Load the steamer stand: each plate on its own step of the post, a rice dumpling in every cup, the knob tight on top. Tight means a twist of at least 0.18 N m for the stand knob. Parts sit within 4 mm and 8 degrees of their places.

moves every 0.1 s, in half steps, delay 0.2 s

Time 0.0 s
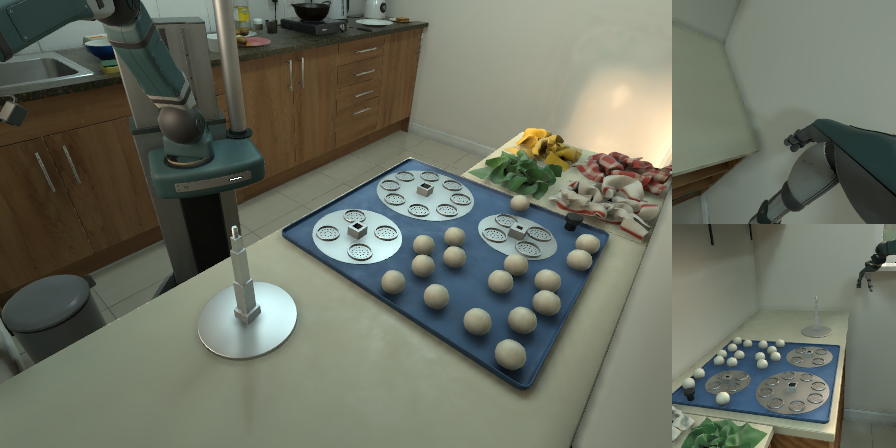C537 R376579344500600500485500401096t515488623i521606624m504606625e389520461

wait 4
Re500490500
hold
R500502500e500484497
Re500482497
Re500480497
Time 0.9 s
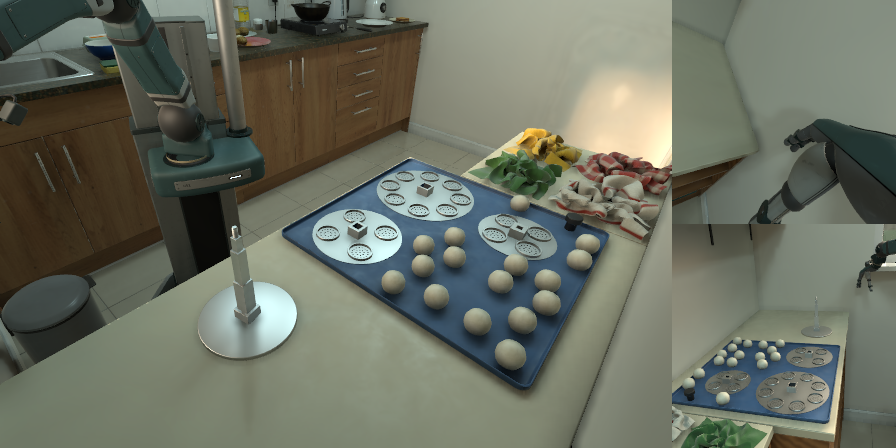C537 R376579344500600500485500401096t515488623i521606624m504606625e389517460

Re500482497
Re500480497
Re499476496
Re499474496
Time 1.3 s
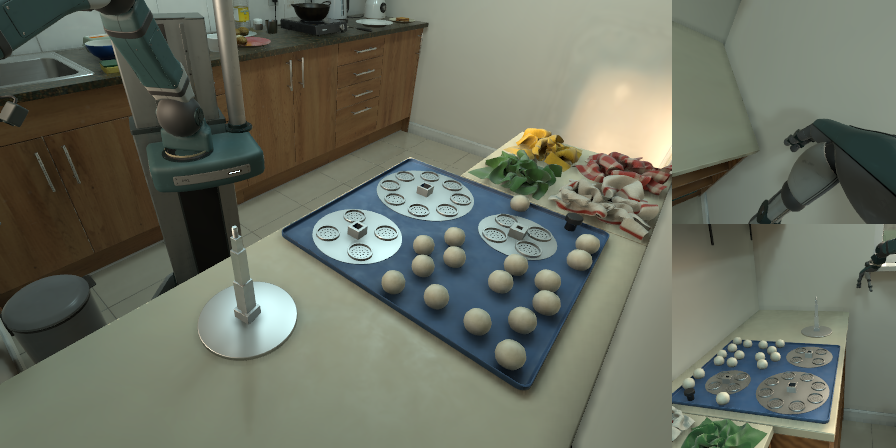C537 R376579344500600500485500401096t515488623i521606624m504606625e389513460

Re500472494
Re499472493
Re499470493
R500502500e499468493
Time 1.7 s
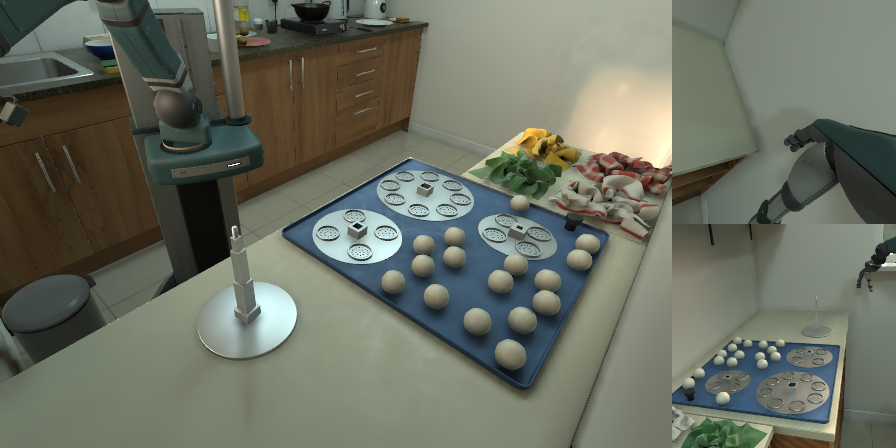C537 R376579344500600500485500401096t515488623i521606624m504606625e389507459

Re499468490
Re499468490
Re499466490
Re498466489
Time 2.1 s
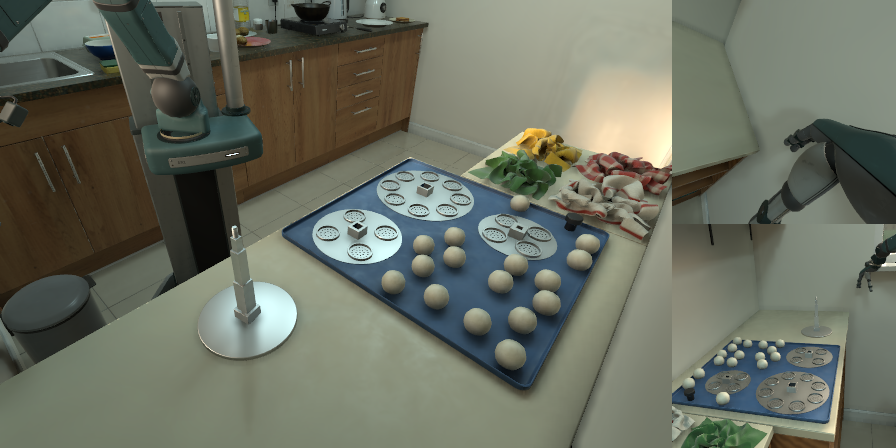C537 R376579344500600500485500401096t515488623i521606624m504606625e388500456

Re498466489
Re499468487
Re499468487
Re498468486
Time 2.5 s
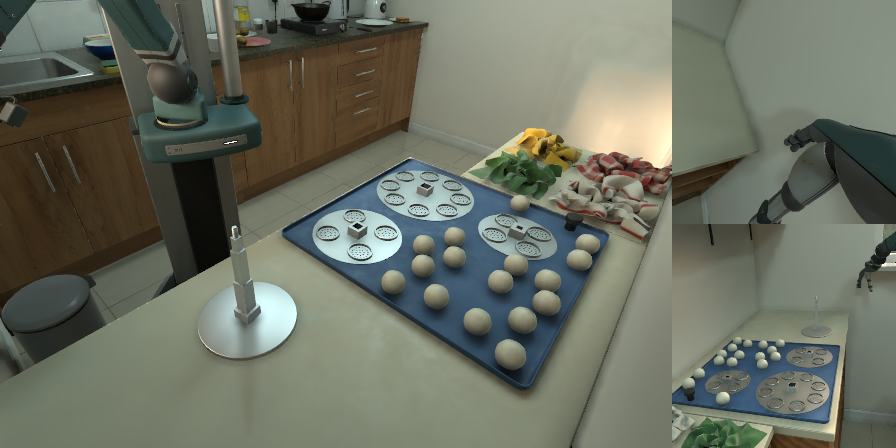C537 R376579344500600500485500401096t515488623i521606624m504606625e388493454

Re498468486
Re498470486
Re498472486
Re498472486
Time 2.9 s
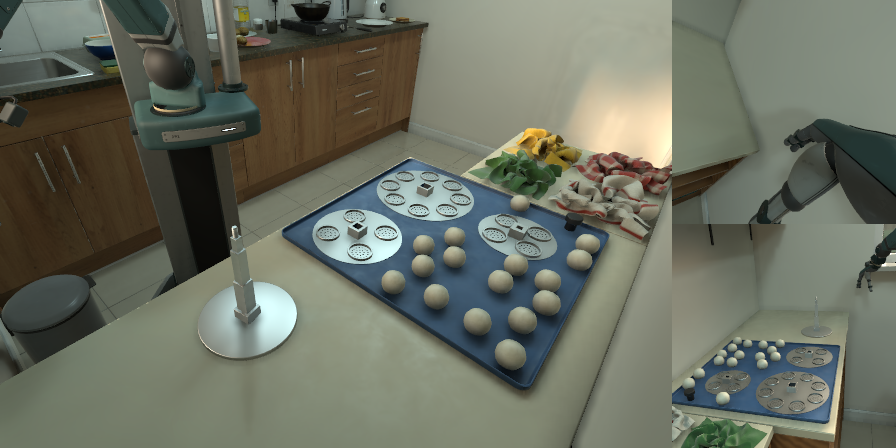C537 R376579344500600500485500401096t515488623i521606624m504606625e388486451

Re498472486
Re498472483
Re498472483
Re498474483
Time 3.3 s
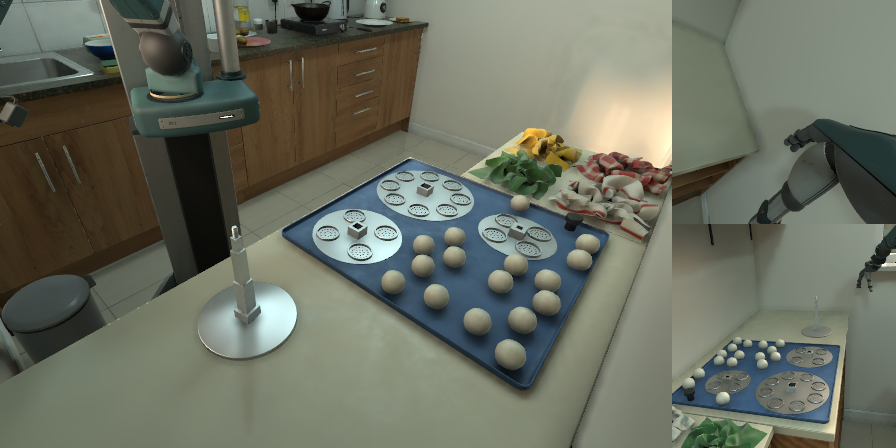C537 R376579344500600500485500401096t515488623i521606624m504606625e387480447

Re498474483
Re498474483
Re498476483
Re498476483
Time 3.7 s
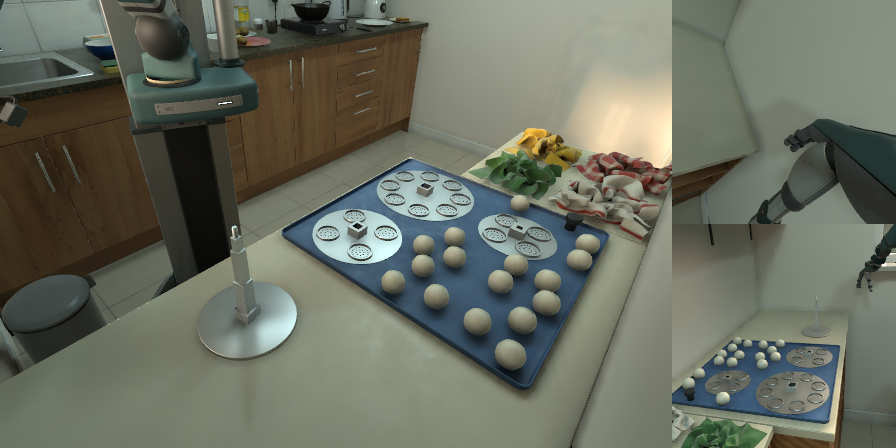C537 R376579344500600500485500401096t515488623i521606624m504606625e387474443

Re496476481
Re496476481
Re496478481
Re496478481
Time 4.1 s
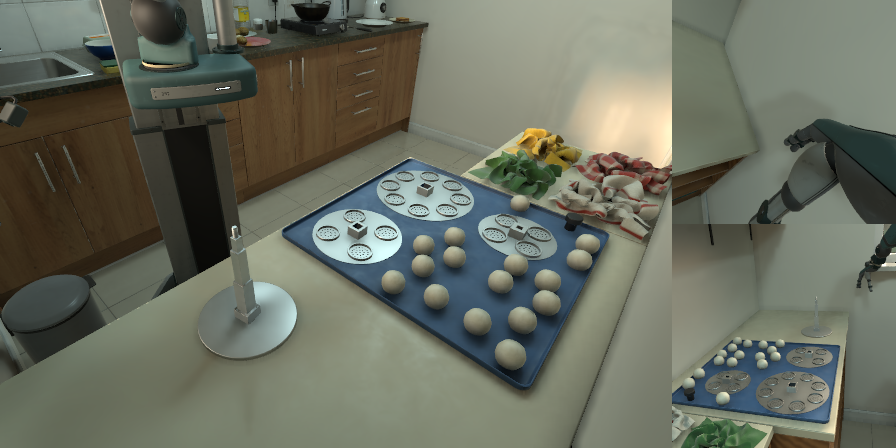C537 R376579344500600500485500401096t515488623i521606624m504606625e386469439

Re496478481
Re496480481
Re498482483
Re498484486
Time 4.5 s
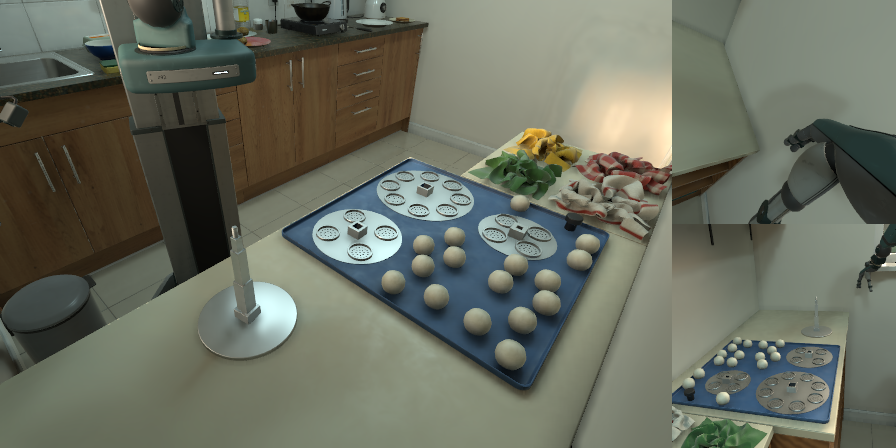C537 R376579344500600500485500401096t515488623i521606624m504606625e385464435

Re498486489
R500498500e499488490
Re499488490
Re499490490
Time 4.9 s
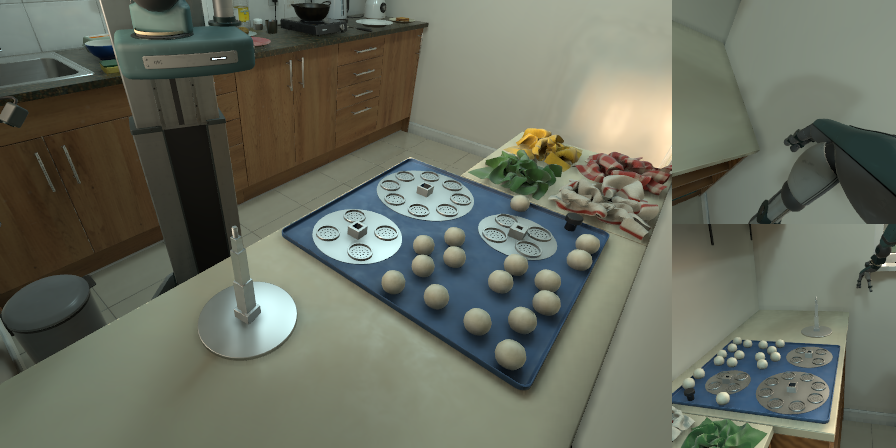C537 R376579344500600500485500401096t515488623i521606624m504606625e385461432

Re499492493
Re499492493
hold
R500498500e500494497
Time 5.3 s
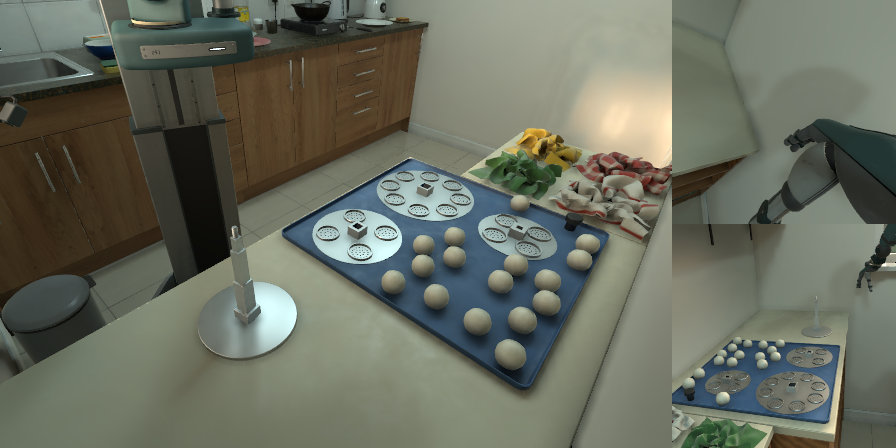C537 R376579344500600500485500401096t515488623i521606624m504606625e385459430

Re500494497
hold
hold
hold
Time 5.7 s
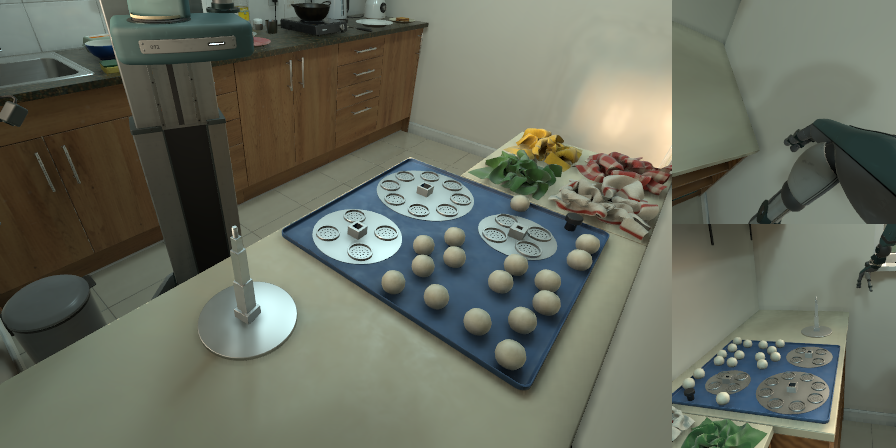C537 R376579344500600500485500401096t515488623i521606624m504606625e384459429

hold
R499488501t500509501i500491501m500491500
R500474500t500512501i500488501m500488500
R501450501t500512501i500486501m500488500
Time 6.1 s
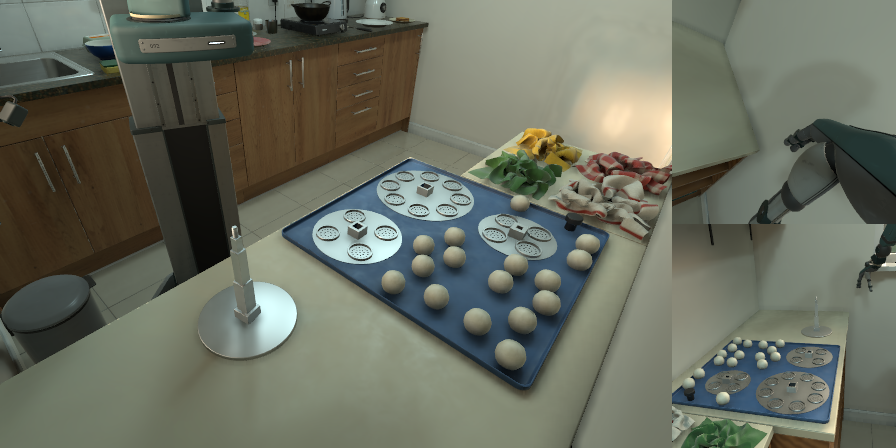C537 R376578344500600500485500401096t515489624i521604625m504605625e384458430

R501432501t500512500i500489500m500488500
R500422500t500512500i500489500m500488500
R500426500t500513500i500489500m500488500
R500444500t500504500i500499500m500499500
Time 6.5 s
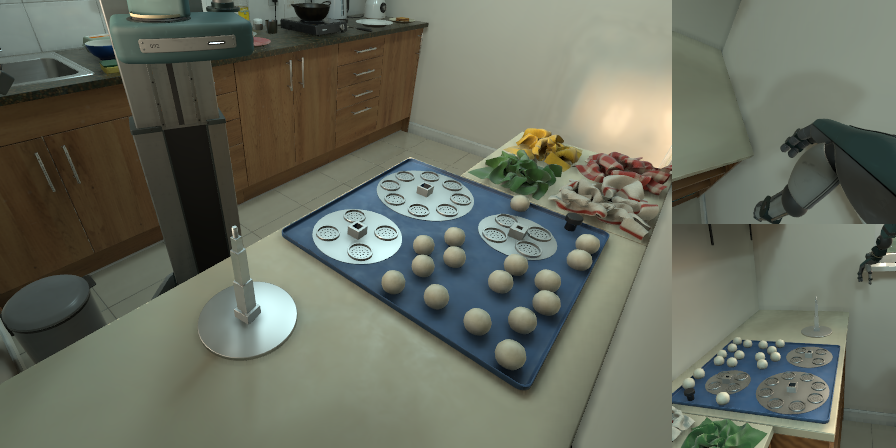C537 R376564344500600500485500401067t515505624i521587626m504589625e385450436

R500466500t501517498i500490499m500495499
R500484500t500503500i500497500m500495500
Rt500502500i500496500m500495500
Rt500503500i500496500m500498500
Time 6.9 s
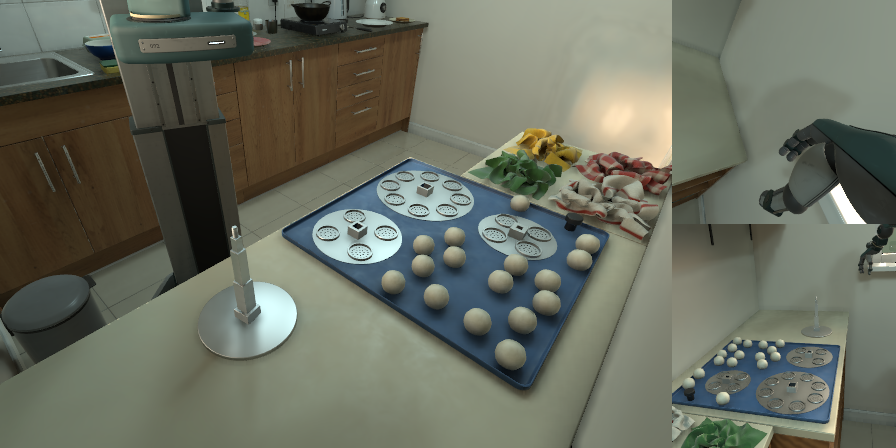C537 R376556344500600500485500401046t516519624i521578625m504582625e386446440

Rt500498500i500501500m500499500
Ri500501500
B500500505
B500500513
B500500523
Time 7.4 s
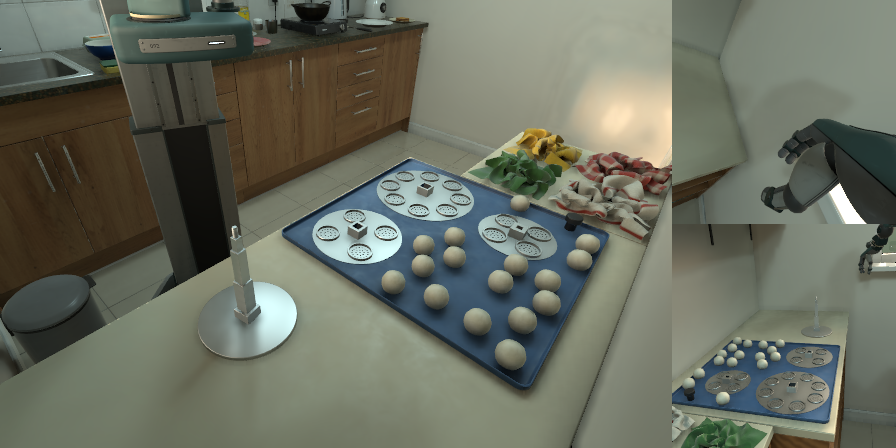C537 R376556344500600500485500401048t515516624i521578626m504579625e386446440

R501498499500498500500 B500500533
B500500542
R501500501 B500500549
R501500501500500500500 B500500556
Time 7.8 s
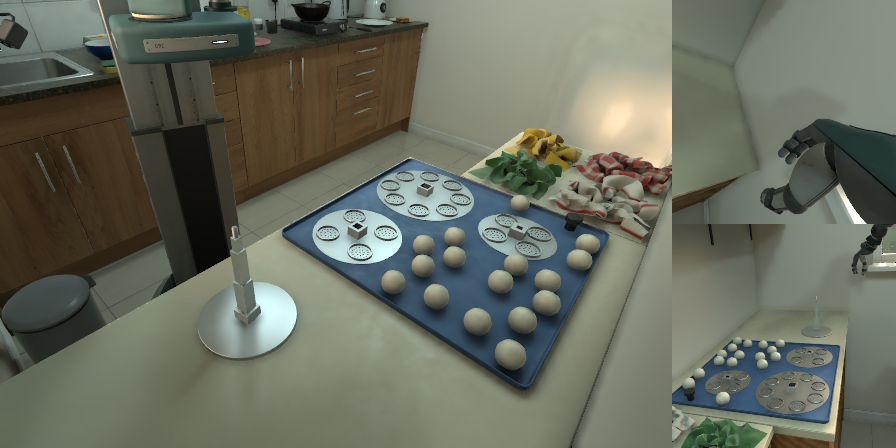C537 R393556344500600500495500400048t515515624i521579626m504579625e393446440

B500500562
B500500568
R500500500 B500500573
R501500501 B500500577
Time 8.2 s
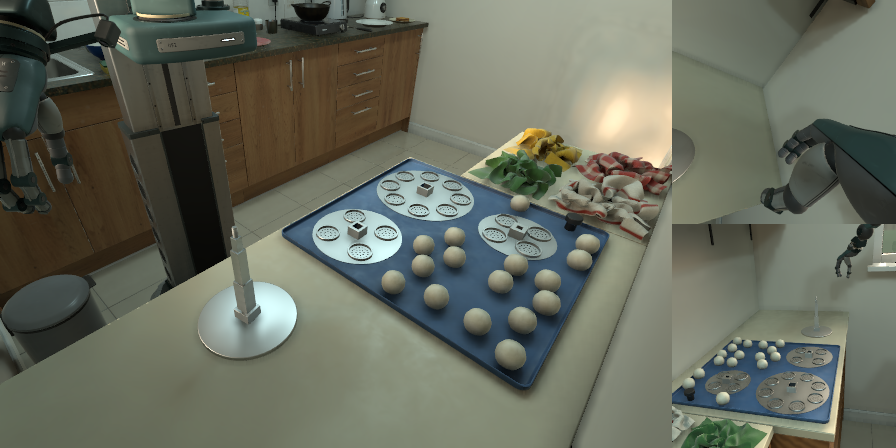C537 R424556347500600500514500401048t515515624i521579626m504579625e407446442

B500500578
B500500580
B500500580
B500500579
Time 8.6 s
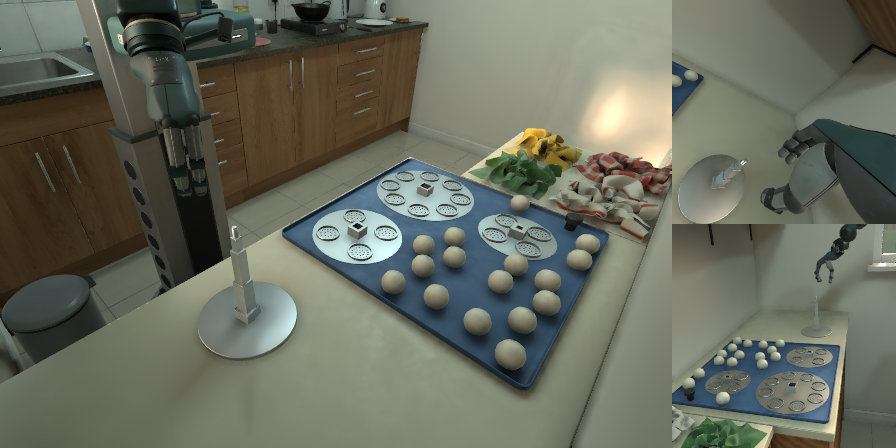C537 R462556361500600500537500407048t515515624i521579626m504579625e423446448

B500500577
B500500574
B500500569
B500500563
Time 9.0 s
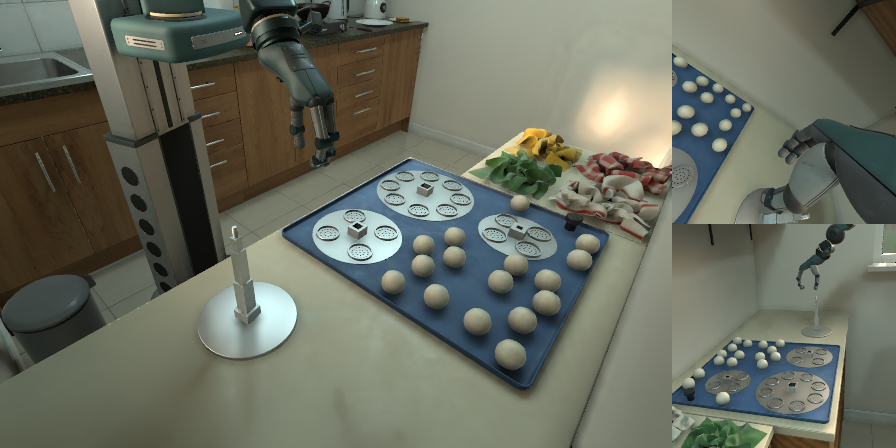C537 R496556383500600500558500419048t515515624i521579626m504579625e437446458

B500500557
B500500550
R501500499 B500500542
R500500497 B500500533
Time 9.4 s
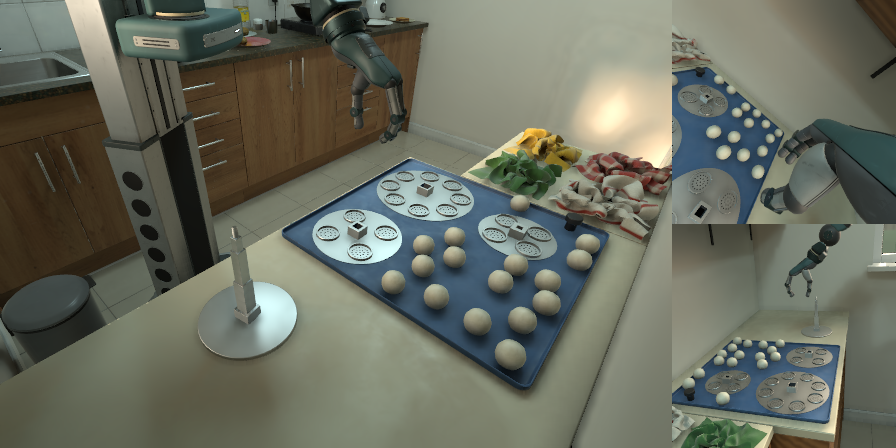C537 R517556404500600500572500430048t515515624i521579626m504579625e446446468

R499500499 B500500524
B500500515
R499500499 B501500507
B507500501
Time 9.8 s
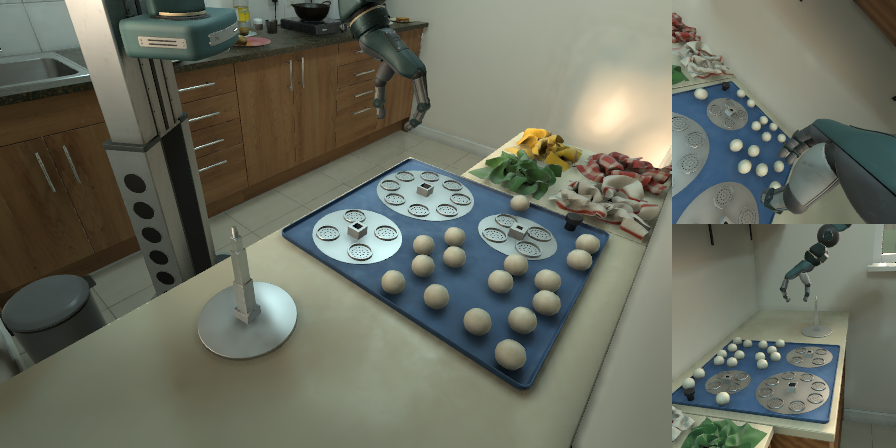C537 R525556414500600500577500436048t515515624i521579626m504579625e449446472

B519500499
B532500500
B544500500
B553500500
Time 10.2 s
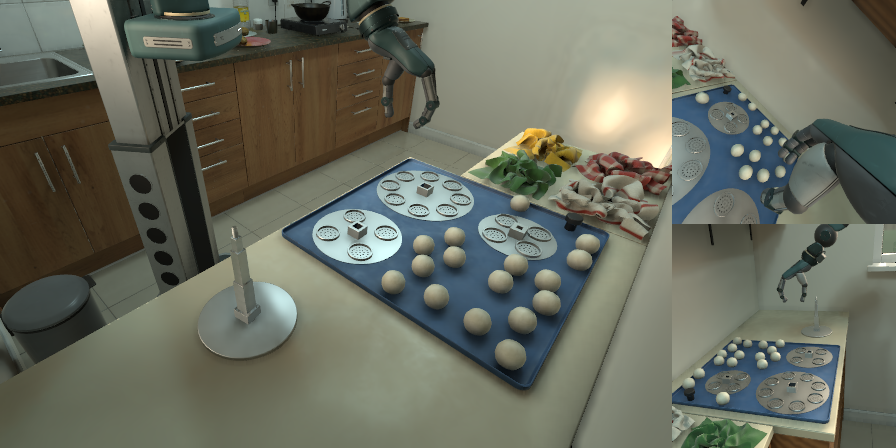C537 R533556414500600500577500436048t515515624i521579626m504579625e457446472

B559500500
B561500501
B560500501
B556500500
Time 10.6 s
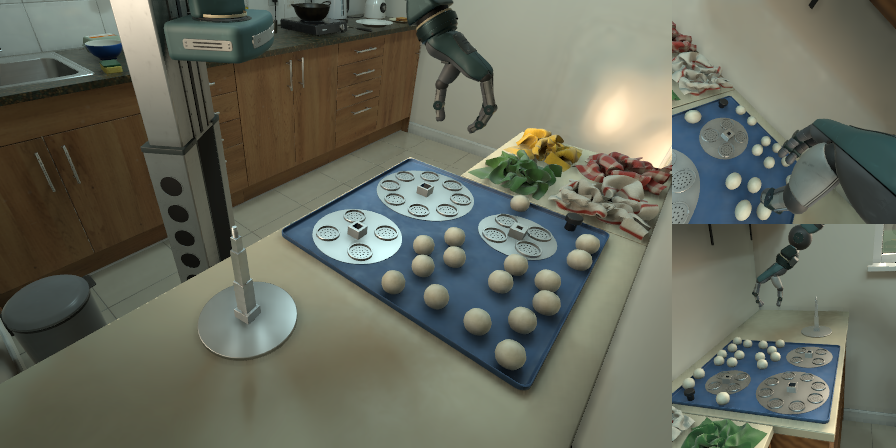C537 R558556411500600500577500436048t515515624i521579626m504579625e482446469

B549500500
B540500500
B528500500
B514500500
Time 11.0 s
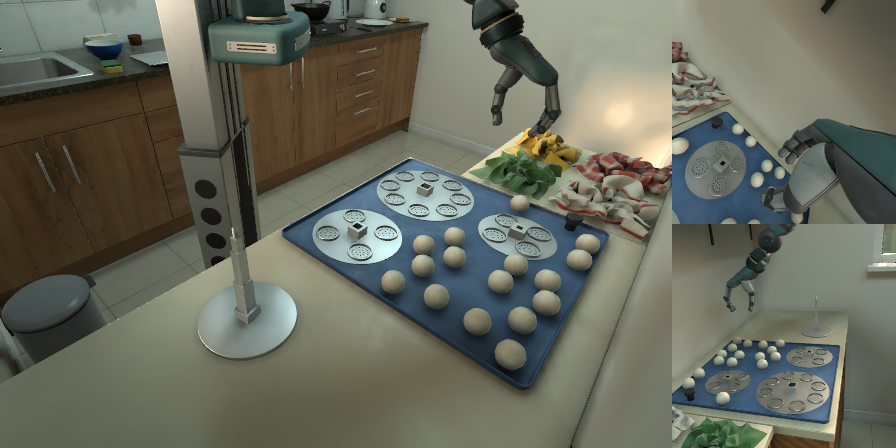C537 R580556409500600500577500436048t515515624i521579626m504579625e504446467

B503500496
B500500484
B499500468
R503502497 B500500454
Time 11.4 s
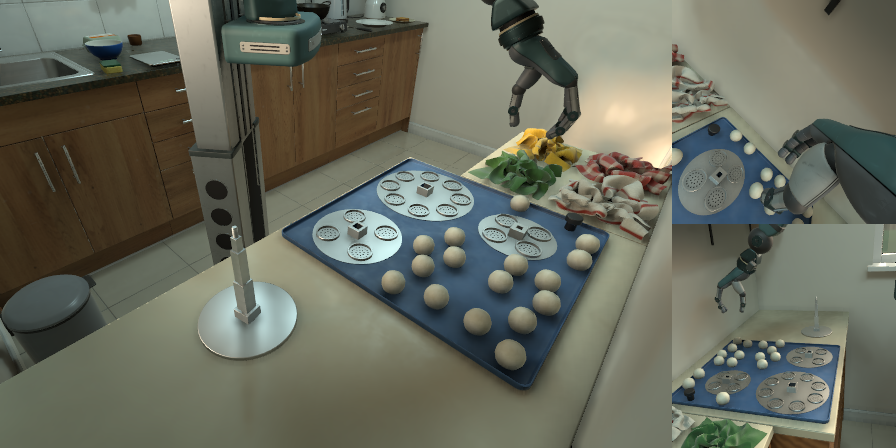C537 R581556406500600500576500435048t515515624i521579626m504579625e506446466

B500500443
B500500435
R497498500 B500500430
B500500430
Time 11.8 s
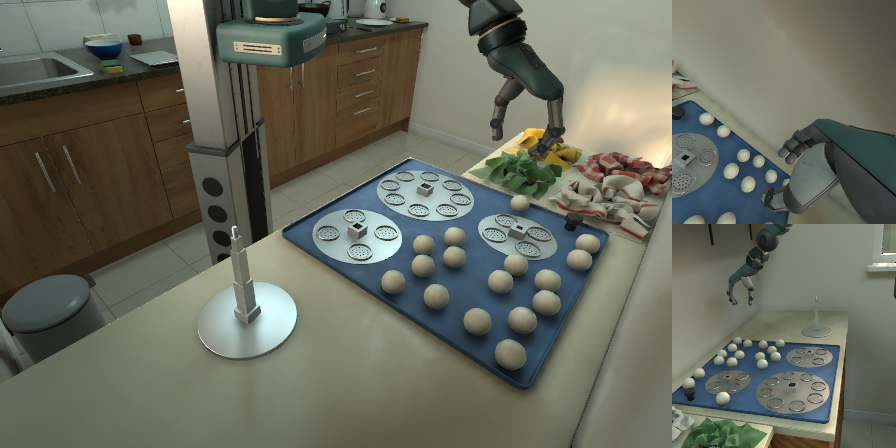C537 R563556385500600500564500423048t515515624i521579626m504579625e499446456

B500500435
B500500443
B500500453
R501500501 B500500466
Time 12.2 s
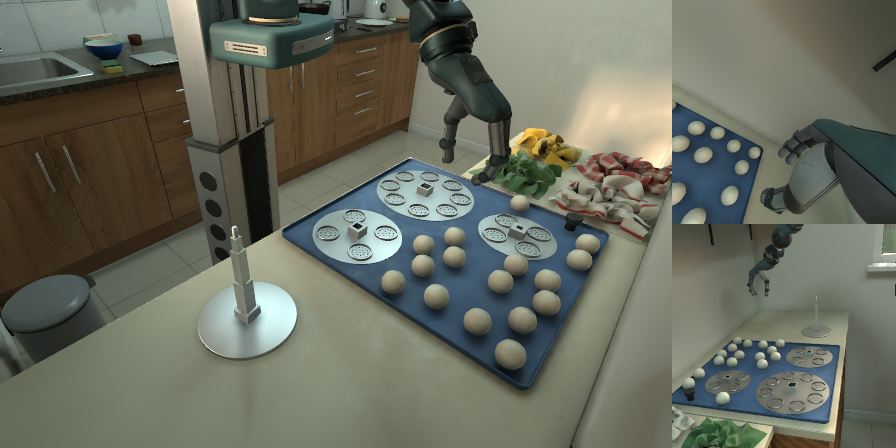C537 R536556364500600500548500412048t515515624i521579626m504579625e488446447

B500500482
R501500501
R501500501
hold
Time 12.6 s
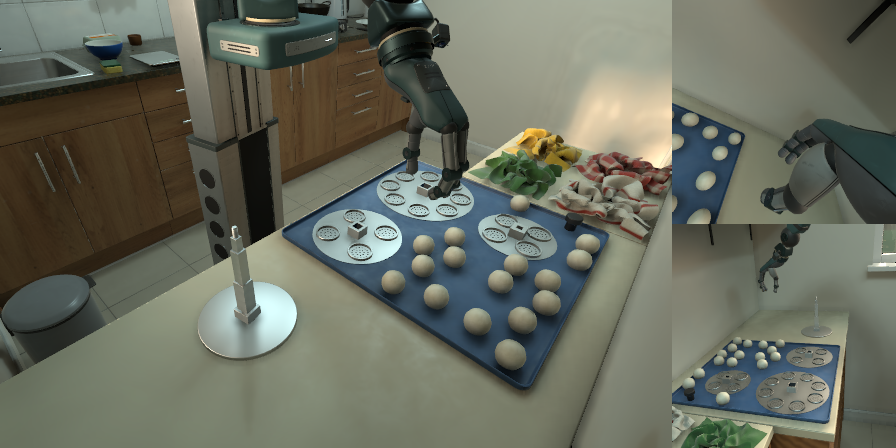C537 R527556359500600500542500409048t515515624i521579626m504579625e484446444

hold
hold
R507510507
R515522516501498499500
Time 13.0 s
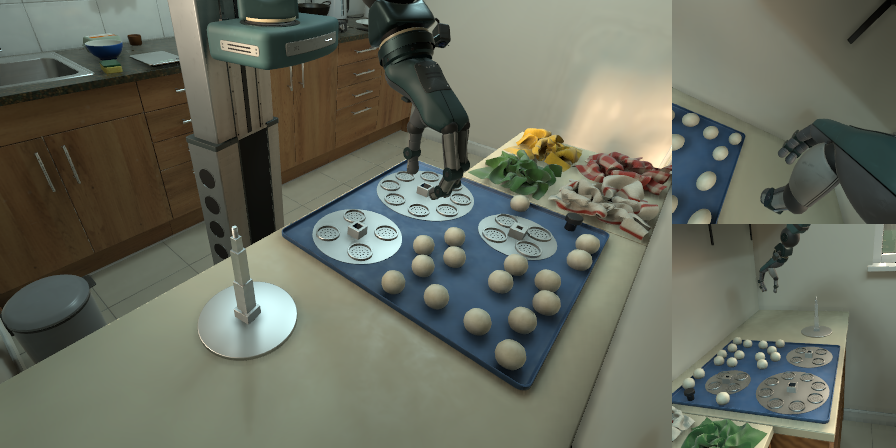C537 R527556359500600500542500409048t515515624i521579626m504579625e484446444

R526540528501496499500
R534558540500496497500
R541568547502496496500
R543570550502496496500
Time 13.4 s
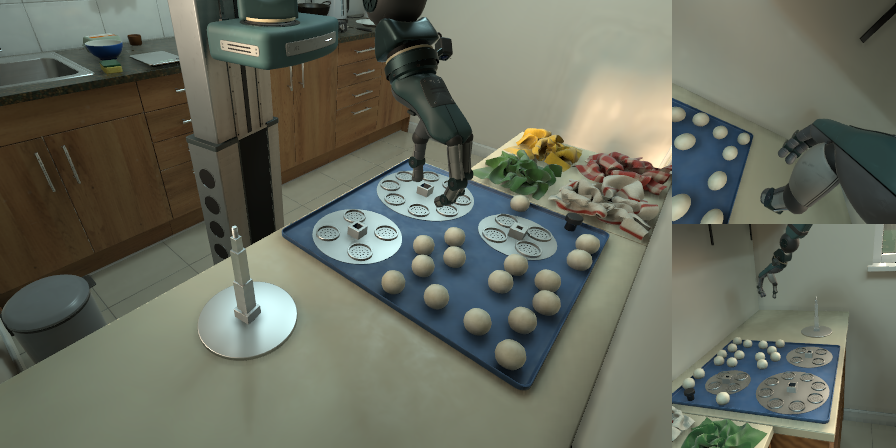C537 R533564364501600501544500410048t515515624i521579626m504579625e488449443

R545570548502494496500
R545572548502494496500
R543572550502494496500
R545572551502494496500
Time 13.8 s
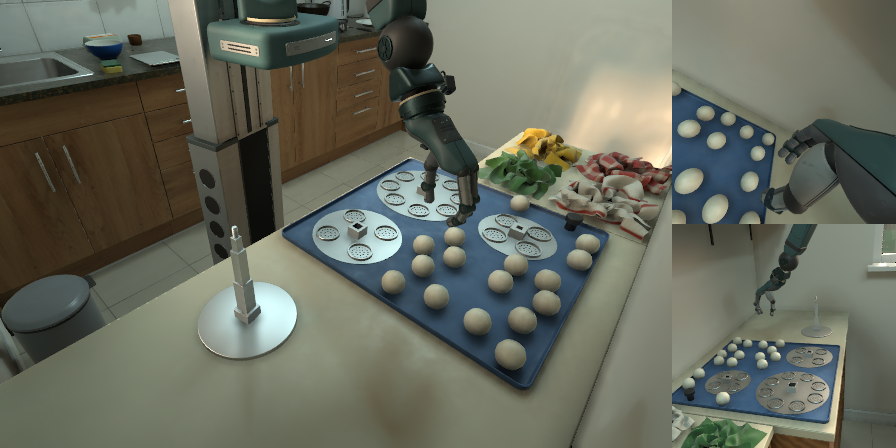C537 R542580375504600502548500412048t515515624i521579626m504579625e495456441

R546572550502494496500
R546570550502494496500
R543568547503494497500
R539562545503494497500
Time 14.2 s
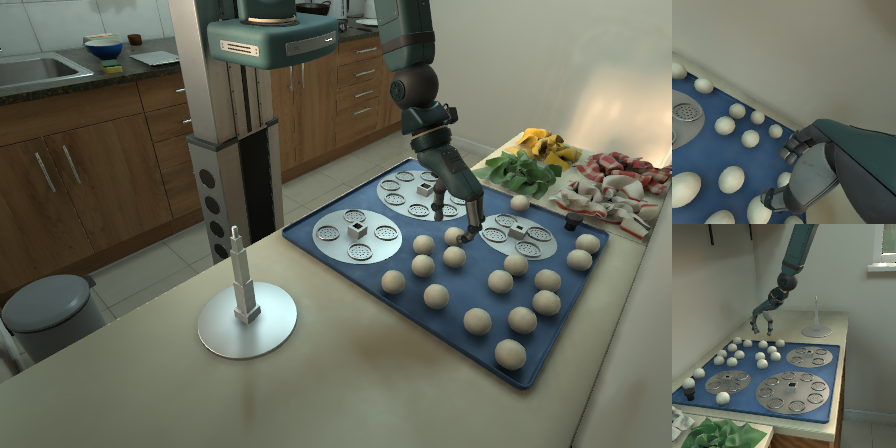C537 R552596386507600504552500415048t515515624i521579626m504579625e505466439

R531546534502496496500
R520528522500496497500
R509514513
hold
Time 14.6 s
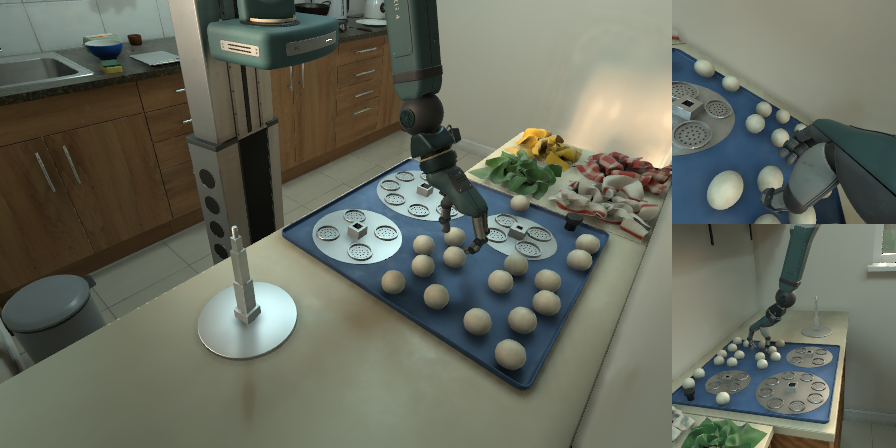C537 R558607393508599506555500417048t515515624i521579626m504579625e511474439

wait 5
R499500499
hold
hold
hold
R503496506
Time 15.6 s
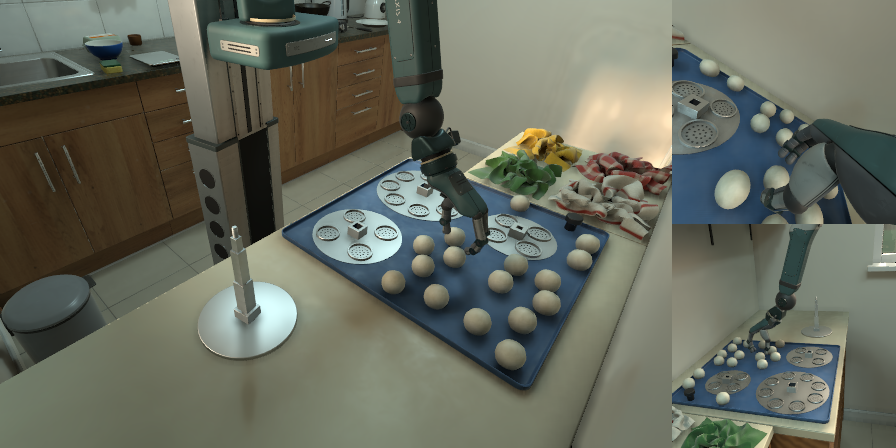C537 R559607394509599506555500417048t515515624i521579626m504579625e511475439

R504494513500498500500
R505494517
R505496517500498500500
R504498510500498500500
hold
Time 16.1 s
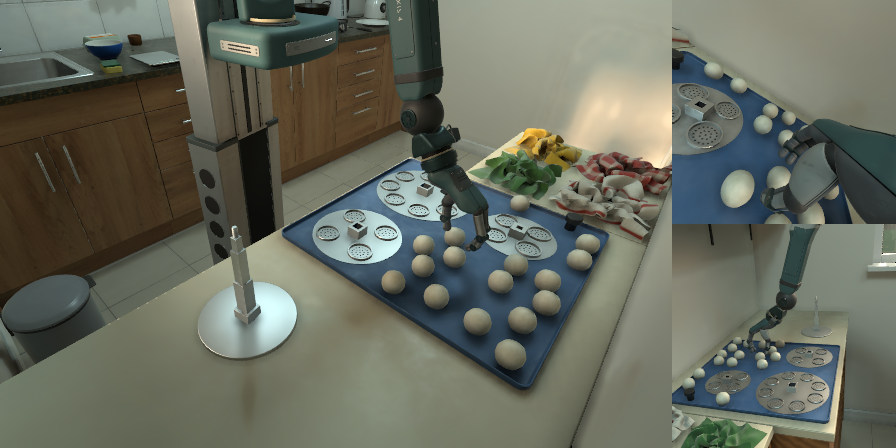C537 R559606396509599506556500417048t515515624i521579626m504579625e512473441

hold
hold
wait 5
R500512500
R500526503t500505500i500495500m500495500
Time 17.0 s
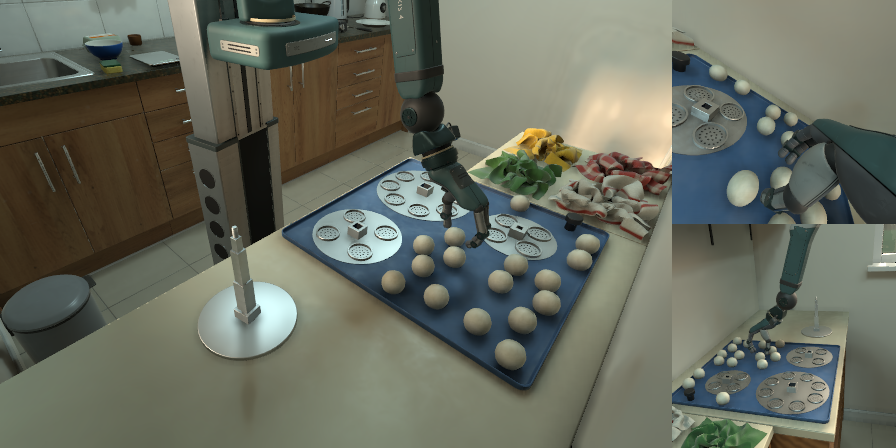C537 R560606397509599506557500418048t515515624i521579626m504579625e512473441

R501530501
R501528501i500495500m500495500
R499518501t500504500i500495500m500501500
Rt500503500i500494500
